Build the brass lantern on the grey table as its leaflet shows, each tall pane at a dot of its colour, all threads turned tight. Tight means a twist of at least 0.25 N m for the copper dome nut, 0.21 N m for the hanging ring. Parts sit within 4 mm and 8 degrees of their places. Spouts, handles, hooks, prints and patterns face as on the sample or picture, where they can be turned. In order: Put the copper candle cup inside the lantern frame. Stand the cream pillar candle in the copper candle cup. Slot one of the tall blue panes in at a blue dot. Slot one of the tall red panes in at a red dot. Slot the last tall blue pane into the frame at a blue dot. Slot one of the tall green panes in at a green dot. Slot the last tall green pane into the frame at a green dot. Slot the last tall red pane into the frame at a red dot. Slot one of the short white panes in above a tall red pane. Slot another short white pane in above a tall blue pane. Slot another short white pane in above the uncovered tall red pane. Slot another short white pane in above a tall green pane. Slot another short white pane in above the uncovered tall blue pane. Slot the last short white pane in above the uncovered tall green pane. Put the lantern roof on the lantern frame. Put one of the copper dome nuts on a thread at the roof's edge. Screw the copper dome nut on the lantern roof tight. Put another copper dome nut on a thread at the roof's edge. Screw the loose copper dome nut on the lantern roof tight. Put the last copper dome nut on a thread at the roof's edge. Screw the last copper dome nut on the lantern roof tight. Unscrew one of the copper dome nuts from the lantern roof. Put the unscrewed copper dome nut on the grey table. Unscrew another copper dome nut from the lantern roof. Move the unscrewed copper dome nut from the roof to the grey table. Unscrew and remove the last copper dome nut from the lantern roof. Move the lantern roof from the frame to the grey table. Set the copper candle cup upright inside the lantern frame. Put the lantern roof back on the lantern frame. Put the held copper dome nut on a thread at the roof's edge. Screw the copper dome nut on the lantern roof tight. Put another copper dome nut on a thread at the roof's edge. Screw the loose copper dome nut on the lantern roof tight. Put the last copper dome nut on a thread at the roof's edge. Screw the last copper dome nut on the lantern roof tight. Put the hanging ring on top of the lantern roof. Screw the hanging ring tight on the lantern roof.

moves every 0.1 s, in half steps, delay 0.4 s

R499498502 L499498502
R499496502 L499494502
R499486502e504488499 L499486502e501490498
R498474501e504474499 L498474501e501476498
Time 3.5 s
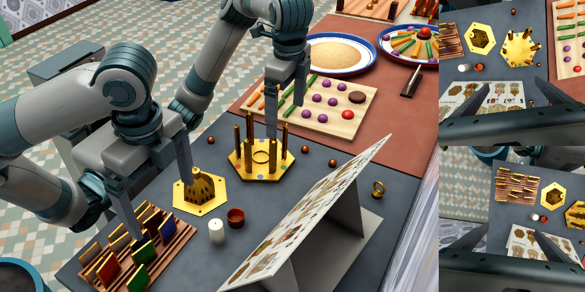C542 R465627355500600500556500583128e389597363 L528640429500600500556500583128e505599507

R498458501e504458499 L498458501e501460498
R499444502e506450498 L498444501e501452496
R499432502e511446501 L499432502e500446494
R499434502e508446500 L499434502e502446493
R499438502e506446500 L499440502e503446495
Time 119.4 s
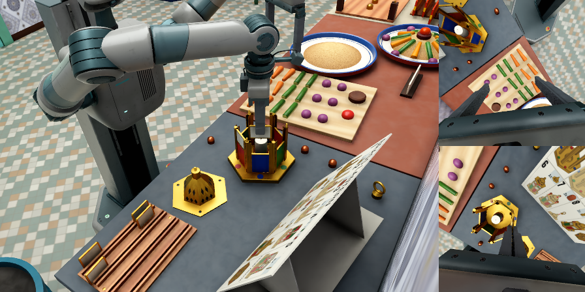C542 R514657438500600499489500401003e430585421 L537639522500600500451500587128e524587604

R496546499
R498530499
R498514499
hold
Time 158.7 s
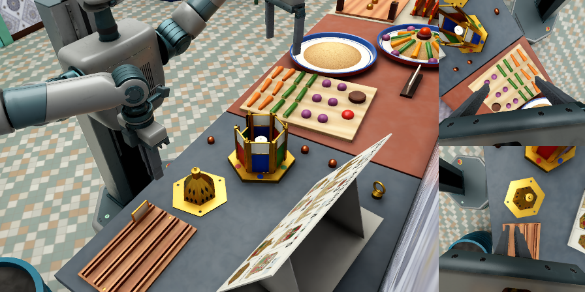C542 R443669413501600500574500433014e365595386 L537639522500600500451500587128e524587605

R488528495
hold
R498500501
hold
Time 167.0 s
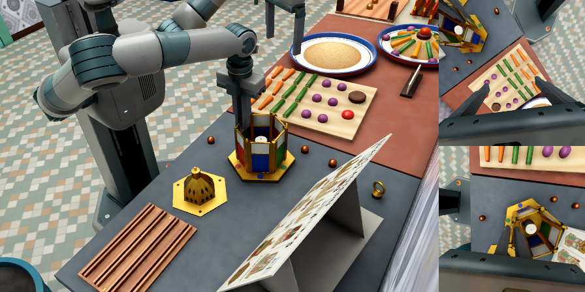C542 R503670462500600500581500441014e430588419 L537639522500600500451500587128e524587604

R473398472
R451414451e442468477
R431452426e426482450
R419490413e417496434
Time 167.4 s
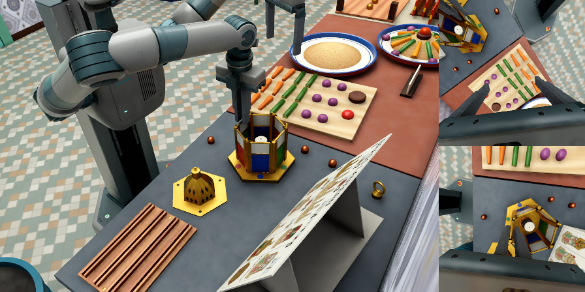C542 R502661462500600500581500441022e428585420 L537640522500600500451500587128e524587604

R413522406e416514424
R416540407e418524421
R416548409e418532423
R417552411500498500500e419536427
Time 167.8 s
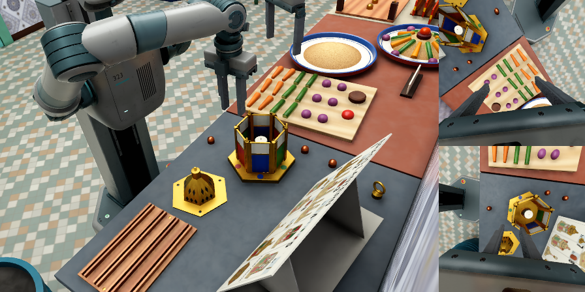C542 R495651454500600500581500441042e420581417 L537639522500600500451500587128e524587604

R420558415e421540433
R426562421e429542441
R444558441
R464548462
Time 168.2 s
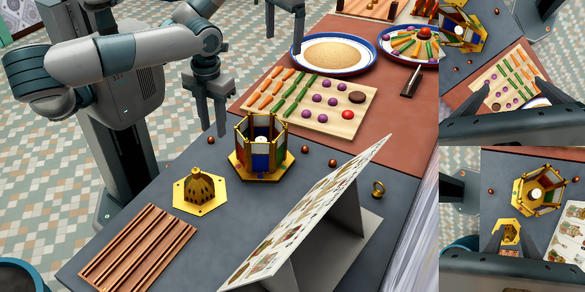C542 R482657439500600500581500442042e406583404 L537639522500600500451500587128e524587604

R481530483
hold
hold
hold
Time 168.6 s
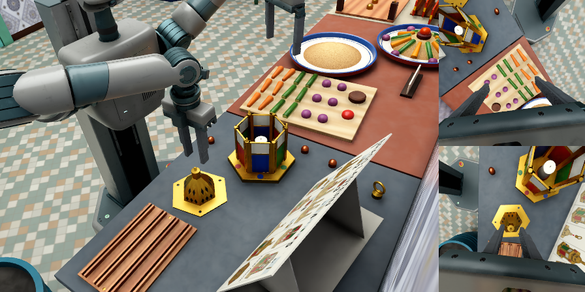C542 R470668426501600500582500442042e392591393 L537639522500600500451500587128e524587605

hold
R500518500
R500538500501500502500
R498554501
R498554501
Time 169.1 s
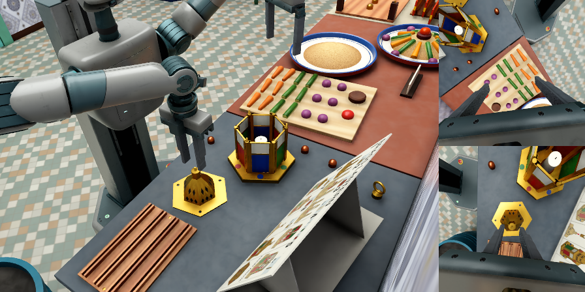C542 R469670425500600500582500442042e391592392 L537639522500600500451500587128e524587605

R498536501
R498518501
R498504501
hold
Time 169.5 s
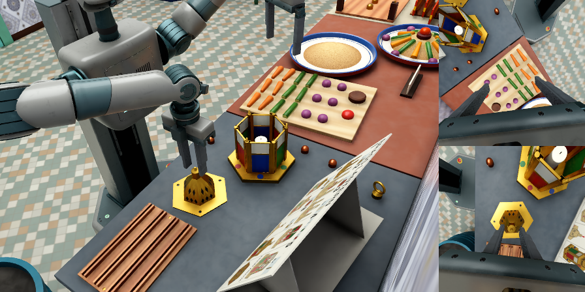C542 R469676425499600500582501442042e393594391 L537639522500600500451500587128e524587605

hold
R498498501500500500460
R498498501500500500460
R498498501500500500473
hold
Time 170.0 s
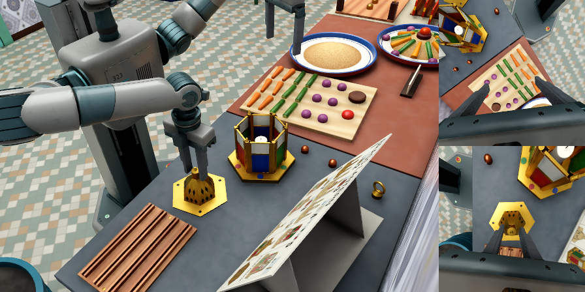C542 R469680425499600500582501442042e394596390 L537639522500600500451500587128e524587605

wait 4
R498480501e498488507
R498456501
R501418502
R504388505
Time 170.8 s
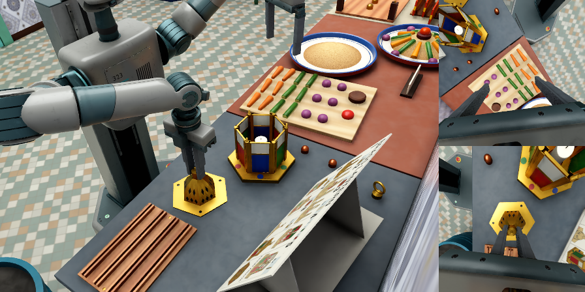C542 R469680425499600500582501442023e394596390 L537639522500600500451500587128e524587605

R509370510e497448532
R516364514499502498500e505444540
R528366519499506498500e520444548
R541374526499514498500e535446557
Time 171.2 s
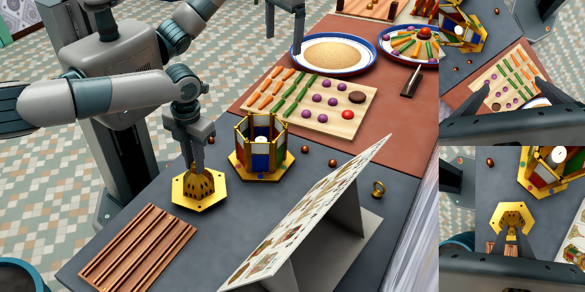C542 R470672425499600500582501442023e393594391 L537639522500600501451500587128e524587605

R553390535500526500500
R566410544498538501500
R579438551498544499500
R589462558498546499500
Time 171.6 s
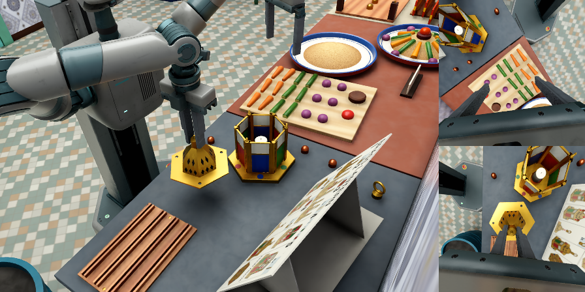C542 R473651427499600500580501441023e392585397 L537639522500600501451500587128e524587605

R596480562499548498500e595484579
R601490563499548498500e598492582
R598496562499548498500e594498584
R591500557499546498500e589504579
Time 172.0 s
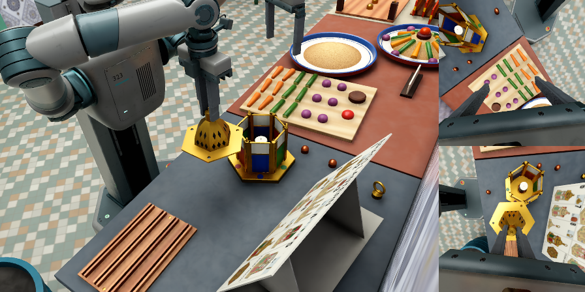C542 R487636436499600500564500423023e406576411 L537640522500600501451500587128e524587604

R579504551499544498500
R569510545499538498500
R553518535499524498500
R539524527499512498500
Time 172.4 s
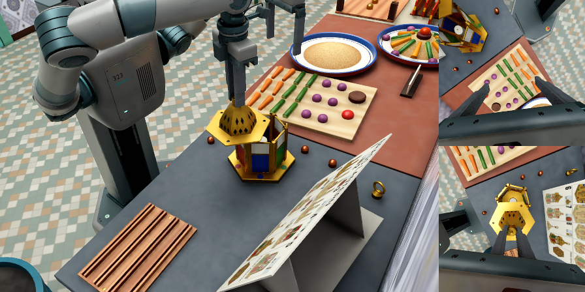C542 R503635446499600500541500409023e421575425 L537640522500600500451500587128e524587604

R521518515
R508510508
hold
hold
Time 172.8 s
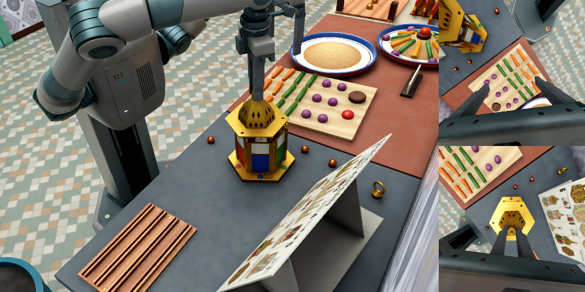C542 R513638452499600500525500403023e429576432 L537640522500600500451500587128e524587604

hold
R496506499
R494516500
R494522500
R494522500
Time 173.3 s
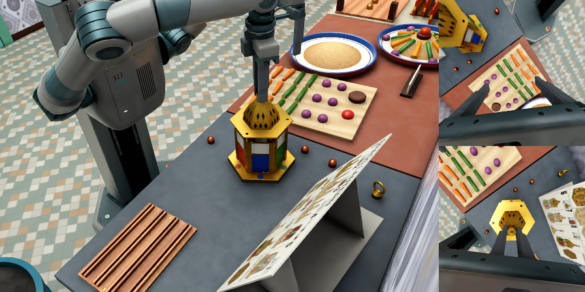C542 R515640453500600500524500403023e432578434 L537639522500600500451500587128e524587604

R496520499
R496518501
R496512501
hold
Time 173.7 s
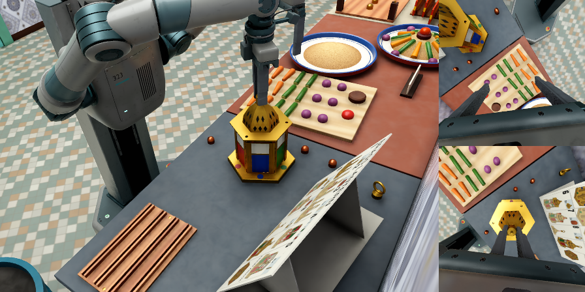C542 R515643453500600500524500403023e432578433 L537640522500600500451500587128e524587604

hold
hold
R498500501500500500519 L500504492500488500460e510508491
R498498501 L501510481500476500460e515512481
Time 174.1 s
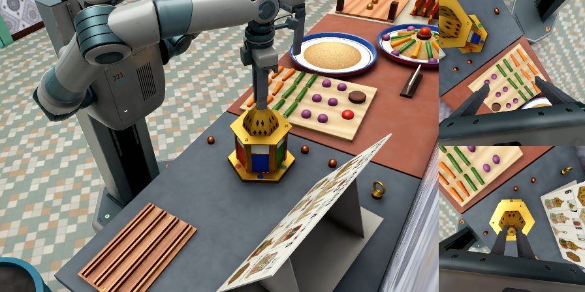C542 R515646453500600500524500403023e432579432 L537639522500600500451500587128e524587604

R498482501 L503516472500462500460e517510472
R495462497 L503518466499454498460e510500468
R485432485 L504518463499452498460e505490467
R470416469 L502520464499450498482e503486466
R450424441 L504520463500450500500e507494465
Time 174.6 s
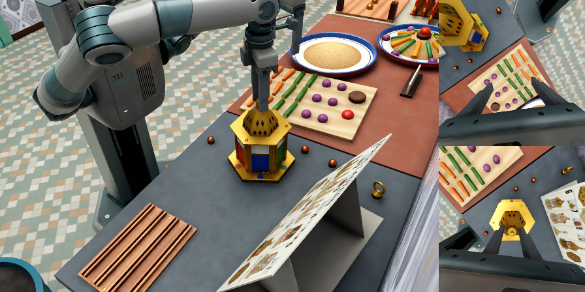C542 R515646454500600500524500403042e432579432 L538640521500600500446500584092e525588604

R432450420 L504520462500450500500e515506465
R420476400 L506520461500450500500e517510464
R414494393 L504520462499450498500e513504465
R412502394 L504520463499450498500e505494465
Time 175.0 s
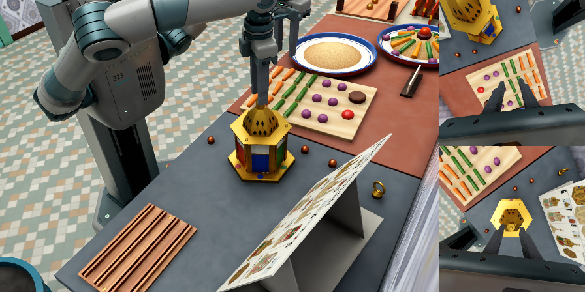C542 R514637452500600500524500403042e430577433 L539644516500600500426500567040e526587599

R411506396 L504520463498450499500e503494466
R412506396e417506434 L505520465498452501500e512506463
R412508396e418510438 L504520463500452500500e516512462
R414510395e419514440 L506520463500450500500
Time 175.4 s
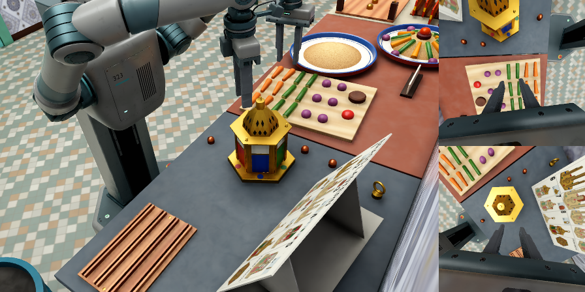C542 R500632435500600500524500403042e414574420 L540648509500600501408500540040e528587591

R414512395e419522442 L504520463499450498500
R415516397e422526445 L504520463499450498500
R419522404e428528450 L504520463499450498500
R438528426 L505520465500450500500e511510459
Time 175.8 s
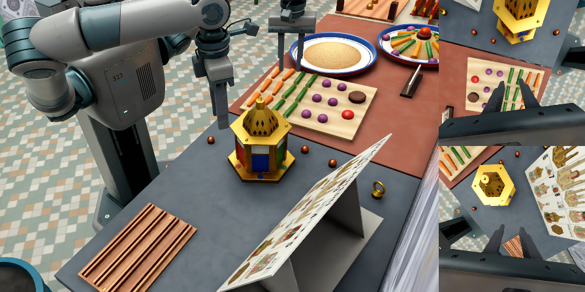C542 R488632420500600500524500403042e403575411 L541651503500600500401500516040e529587587

R459532451 L504520463500450500500e516516460
R478524475 L507522465500452500500
L507522465500450500500
L505520465499450498500
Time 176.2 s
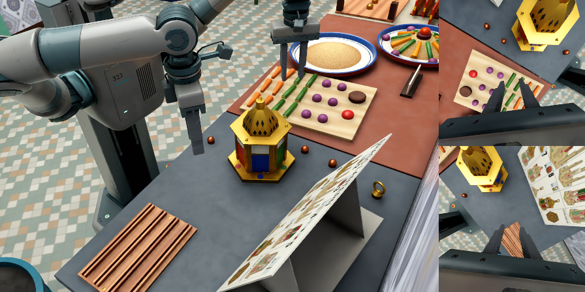C542 R475635403500600500524500403042e389578402 L542655497500600501401500487040e530586581

L505520465498450499500e506506461
L505520465498452499500e510516462
L507522465498452501500e511518459
L506522463500450500500e506512457
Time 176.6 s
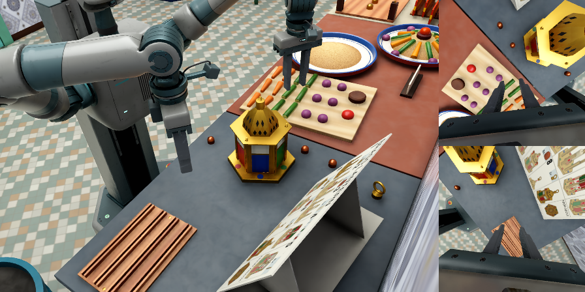C542 R470640396500600500524500403042e384581398 L544659490500600501410500457040e531588573

R499498502 L506520463500450500500e500502454
L505520465499450498500e498500455
L505520465499450498500e503510460
L505520465499450498500e510522462
